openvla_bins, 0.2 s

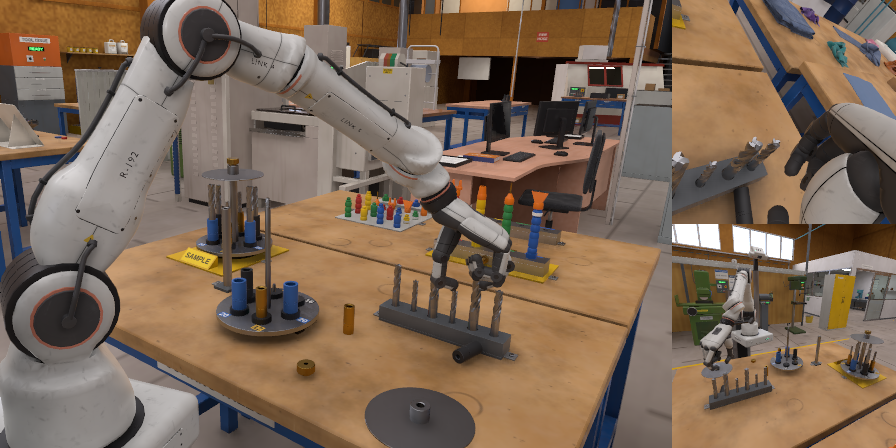R 250 127 1012, -4 96 29, 100 1 8, 23, tips 23 35 155, 24 96 156, 9 62 105, -14 57 93, -30 55 84. Base. Camera 539, 3 -96 -28

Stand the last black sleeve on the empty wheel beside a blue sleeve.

131 142 129 127 168 138 43 128 128 128 128 128 128 128 128 128 128 128 128 128 128 128 128 128 128
